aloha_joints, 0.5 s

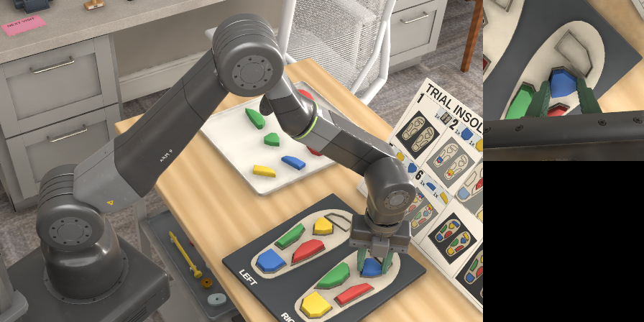R joints 40 53 74 0 52 -72, 455 -417 37, -1 0 -100, 53 -85 0, 37. Torso joints 466. Base. Camera -363 -772 1102, 56 48 -68, 66 -75 1
[0.698, 0.933, 1.298, -0.005, 0.913, -1.253, 0.34, 0.466, 0.000, 0.000, 0.000]

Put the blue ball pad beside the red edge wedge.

[0.698, 0.937, 1.300, -0.004, 0.908, -1.253, 0.47, 0.466, 0.000, 0.000, 0.000]
